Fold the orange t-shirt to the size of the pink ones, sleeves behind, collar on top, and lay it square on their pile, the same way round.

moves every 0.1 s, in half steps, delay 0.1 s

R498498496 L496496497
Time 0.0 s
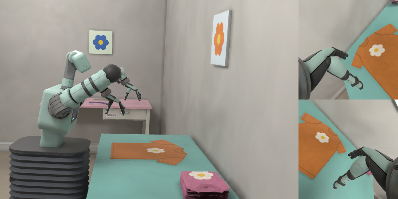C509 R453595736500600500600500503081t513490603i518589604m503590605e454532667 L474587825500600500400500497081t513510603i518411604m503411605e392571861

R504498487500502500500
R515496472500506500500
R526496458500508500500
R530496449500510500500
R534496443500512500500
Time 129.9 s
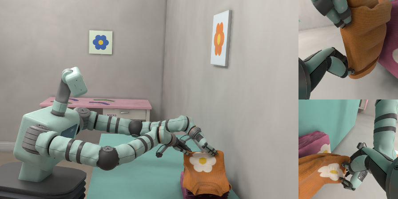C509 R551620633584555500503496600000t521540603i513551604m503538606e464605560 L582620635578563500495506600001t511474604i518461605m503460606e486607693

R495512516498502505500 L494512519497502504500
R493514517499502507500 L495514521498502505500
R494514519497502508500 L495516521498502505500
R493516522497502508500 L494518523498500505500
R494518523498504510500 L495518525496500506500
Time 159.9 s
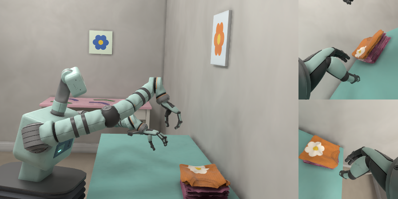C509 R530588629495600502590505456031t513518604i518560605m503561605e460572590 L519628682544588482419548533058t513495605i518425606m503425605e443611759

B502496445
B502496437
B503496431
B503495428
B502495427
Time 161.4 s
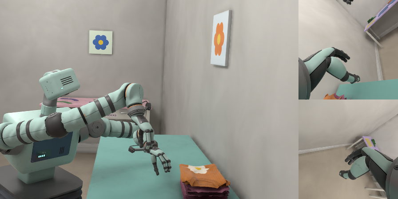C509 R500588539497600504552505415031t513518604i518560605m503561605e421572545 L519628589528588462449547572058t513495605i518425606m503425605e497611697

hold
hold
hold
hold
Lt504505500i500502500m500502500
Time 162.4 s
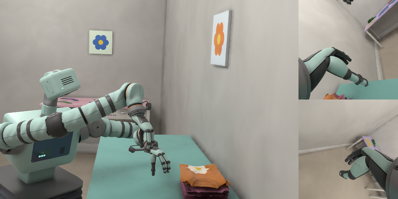C509 R501588539497600504552505415031t513518604i518560605m503561605e421572545 L519628590528588462449547572066t527514602i519436607m503435608e497611697

Lt515501495i499514498m501514498
Lt516500495i499512498m500512498
Lt514499494m500507498
Lt512499495
Lt512498494
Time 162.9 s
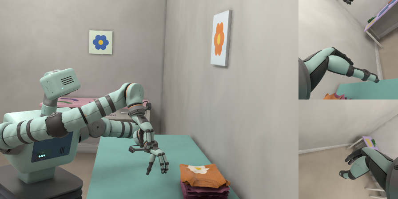C509 R501588539497600504552505415031t513518604i518560605m503561605e421572545 L519628590528588462449547572052t551518593i518453606m503453606e497611697

Lt510498495
L500496500t512498493
L513490504501496502500t511498493
L528486511501492502500t512497491
L539484514504488503500t512496490
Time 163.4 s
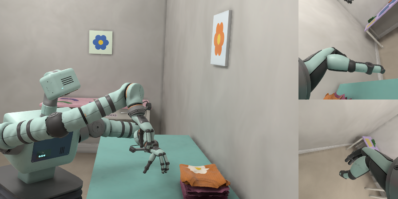C509 R501588539497600504552505415031t513518604i518560605m503561605e421572545 L521627590528588462448547571048t569515584i518455605m503454605e497610697

L548484516504486503500t512495490
L556484517504484503500t510496490
L561484518505482504500t509496490
L566486520505482504500t509495488
L572488522505480504500t509495488
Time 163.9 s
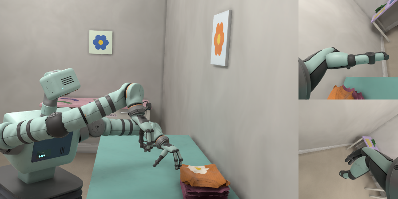C509 R501588539497600504552505415031t513518604i518560605m503561605e421572545 L536624595529591469437542565042t586509569i518455605m503454605e498605696

L574490523505478504500t508494488
L578492521505478504500t506495489
L580494520505478506500t506495486
L582496519506478504500t505494487
L582500519505478504500t504495489
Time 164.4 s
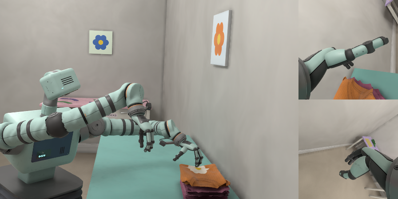C509 R501588539497600504552505415031t513518604i518560605m503561605e421572545 L558623601528594479423535553034t598501551i518455605m503454605e501604691

L579504518505482504500t503495490
L575510516504484503500t503494489
L570516514501484502500
L564520512501486502500
L562520511503486501500
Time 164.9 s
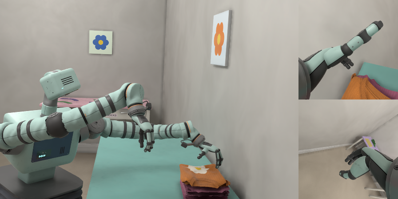C509 R501588539497600504552505415031t513518604i518560605m503561605e421572545 L580626606527596487413530539025t603492533i518455605m503454605e505608679

L555520510503488501500
L547518510503490501500
L541516506501490502500
L534514505501492502500
L517508503502496499500
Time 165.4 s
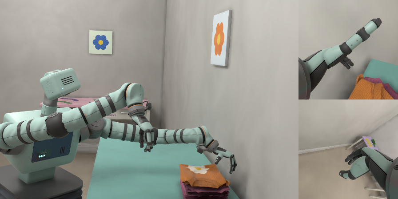C509 R501588539497600504552505415031t513518604i518560605m503561605e421572545 L596632609524597491408526530024t604491531i518455605m503454605e508610667

hold
hold
hold
hold
hold
L495494498
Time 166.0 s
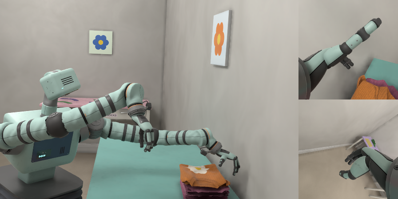C509 R501588539497600504552505415031t513518604i518560605m503561605e421572545 L599634609525597492408526529024t604491531i518455605m503454605e508610664

hold
hold
hold
L499506507500496500500
L505518513500490500500
L508526516500488500500
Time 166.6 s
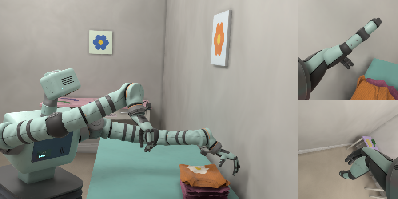C509 R501588539497600504552505415031t513518604i518560605m503561605e421572545 L599634610525597493407526528024t604491531i518455605m503454605e508610664

L506532517500486500500
L503536514500488500500
L498538510499492498500
L496534506
L496526505
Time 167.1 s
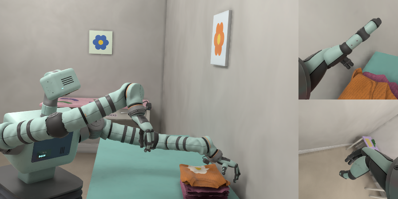C509 R501588539497600504552505415031t513518604i518560605m503561605e421572545 L601645614525597495405526517024t604491531i518455605m503454605e507614664

L496512502
L496500500
hold
hold
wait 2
L493494499501500502500
